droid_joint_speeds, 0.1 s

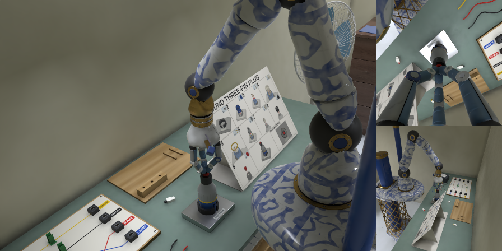R joints -32 13 -15 132 6 36 -9, 367 102 176, 0 1 -100, 94 35 0, 0, tips 0 -8 147, 6 3 147, -7 3 147. Torso joints 589. Base. Camera -148 714 795, 58 -63 -51, -76 -64 -8

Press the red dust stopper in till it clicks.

[0.03, 0.08, 0.02, 0.03, 0.05, -0.11, -0.06, 1.00, 0.000, 0.000, 0.000, 0.000, 0.000, 0.000, 0.000, 0.000, 0.000, -0.001, 0.000, 0.000, 0.00]
